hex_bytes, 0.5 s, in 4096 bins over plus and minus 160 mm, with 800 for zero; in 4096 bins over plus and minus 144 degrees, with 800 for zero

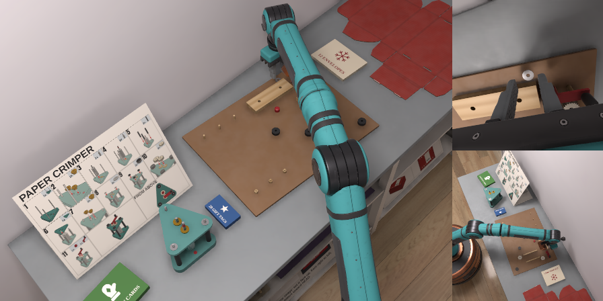R 79 1352 1250, 0 100 -1, 78 1 62, 32. Camera 1403, -6 82 57, 100 7 0

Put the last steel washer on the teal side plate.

8067F37F5800800800B5E
